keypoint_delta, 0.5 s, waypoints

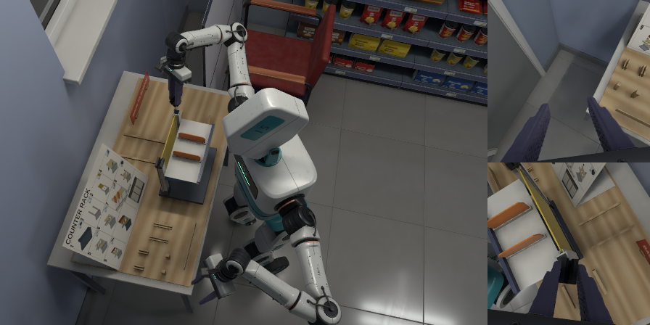R -173 1427 950, -7 96 -27, -67 15 72, 25. L -47 1503 230, -46 86 -21, -42 0 91, 60. Base. Camera 1792, 6 90 43, 100 -7 0

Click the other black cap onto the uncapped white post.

R505496496485496498509486451 L501500499 B500500500
